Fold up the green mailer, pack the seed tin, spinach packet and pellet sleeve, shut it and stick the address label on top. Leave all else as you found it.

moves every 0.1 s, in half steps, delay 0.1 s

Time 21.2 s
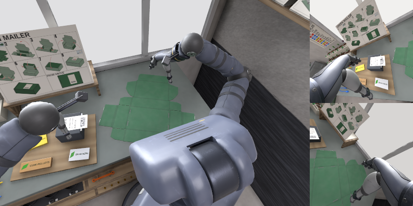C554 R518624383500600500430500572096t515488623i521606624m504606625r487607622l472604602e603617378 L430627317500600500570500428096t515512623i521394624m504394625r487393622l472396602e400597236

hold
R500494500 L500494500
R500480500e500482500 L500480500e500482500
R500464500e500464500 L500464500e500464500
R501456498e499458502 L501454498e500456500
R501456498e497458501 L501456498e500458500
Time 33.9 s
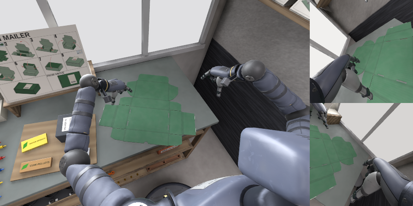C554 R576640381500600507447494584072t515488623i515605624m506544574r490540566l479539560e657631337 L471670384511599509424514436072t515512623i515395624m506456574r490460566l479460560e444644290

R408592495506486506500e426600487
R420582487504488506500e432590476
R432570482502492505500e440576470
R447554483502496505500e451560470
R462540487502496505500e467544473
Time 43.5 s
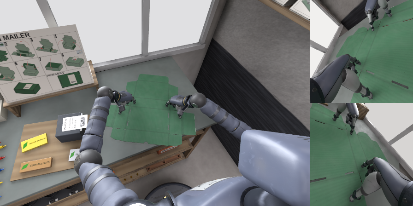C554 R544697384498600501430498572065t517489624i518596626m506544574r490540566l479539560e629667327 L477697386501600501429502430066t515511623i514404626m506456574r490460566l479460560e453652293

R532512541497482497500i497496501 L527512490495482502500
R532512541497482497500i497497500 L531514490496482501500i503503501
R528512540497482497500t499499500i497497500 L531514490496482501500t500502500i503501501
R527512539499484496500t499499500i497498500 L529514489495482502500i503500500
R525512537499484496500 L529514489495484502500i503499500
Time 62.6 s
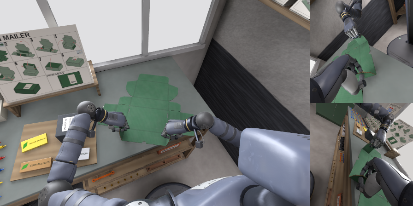C554 R533688335489599501401489510000t517536607i519552608m506543574r490540566l478539560e634672317 L473688344509600501401509487000t517464607i519447609m506457574r490460566l479461560e435649267

R505500504499498502500t501504497i501494496m500500499r500500499 L507500498500498500500t501496497i501507496m499500500r500500499l500500499
R514500509499496502500t502512492i503487490m500500497r500500497l501500498 L514500496500496500500t502488492i503514490m500500497r500500497l500500497
R527500514500492500500t503519486i505481484 L525500496500492500500t503481487i505520485e495498490
R539500520500488500500i505481485m500500497r500500497l501500497 L534500495500488500500t503480487i505519485m500500497r500500497l501500497
R548500527500484500500t503520486i505480484m500500497r500500497 L542500494500484500500t503479486i505520484m500500497r500500497l501499498
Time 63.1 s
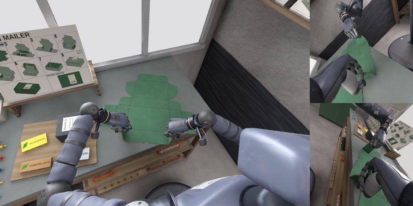C554 R538688338488599500401488504000t518538606i519552608m506544571r490540563l479539557e639669318 L478688343510600501402510482000t517463606i519449608m506456571r490460563l479461557e434650265

R553500531500482500500m500500497r500500497l501500497 L551500495500480500500m500500497r500500497l501499498
R558500535500480500500m500500497r500500497 L555500494500478500500m500500497r500500497l500500498
R559500538500480500500m500500497r500500497l500500498 L560500493500478500500i505520483m500500497r500500497l500500498
R558500540499480497500m500500497l500500498 L559502495500480500500
R555500536499480497500m500500497r500501497l500500498 L556502497500480500500m500500497r500499498l500499498
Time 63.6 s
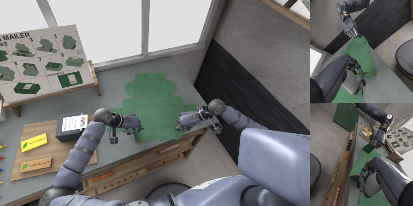C554 R552688347488599499402488487000t518538606i519551608m507544567r491540559l479539554e649662320 L492688341509600503407509465000t517463606i519449608m506456567r490460559l479460554e435652262

R547500534500484500500 L552500497500482500500
R541500529500486500500m500501498l500501499 L546500497500484500500
R532500524501488498500 L535500497502488501500m500499498r499499499l500499499
R523500519501492498500t502518488i504482486r499501499 L526500499502490501500t503482488i504518486m500499499
R513500511t501508496i502492495 L515500501t501492496i501508495r500500499
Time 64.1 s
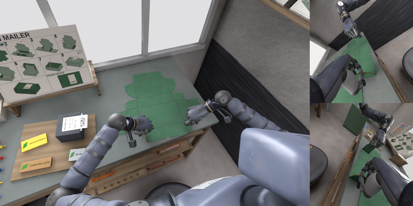C554 R563688355488599497404488473000t518538606i519551608m507545563r491541557l479540552e654657322 L504688341508600505413510453000t517463606i519449608m506456563r490459557l478459552e438656263

Rt500499500i500501500m500499501r500499500l500499500 Lt500501500i500499500m500501501r501501501l500501501
Rt500498500i500502500r501499501 Lt500502500i499498500
Rt500496500i500503500 Lt499504500i496496500
Rt500495501i499504500 Lt500505501i499496500
Rt500491501i499512500m500500504r499500503l500500503 Lt500510501i498487500m500500504r500500502l500500502
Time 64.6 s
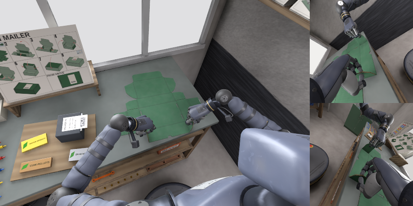C554 R564688356489599497405488473000t518535606i519554608m507544564r491540557l478539552e654656322 L506688341508600505413510451000t517465606i519446608m507456564r491460558l478460553e439657263

Rt499490501i498515500m500500506 Lt500510501i498485500m500500506l500500503
Rm500500506r500499503l501499503 Lt500507500m500500506r499499505l500501503
Rt499497499m500500506r500501504l500501503 Lt500502499m500500506r499500504l500500503
Rr500501504l500500503 Lr499501503
Rt500500499l500501503 Lm500500503r500500502l501500502
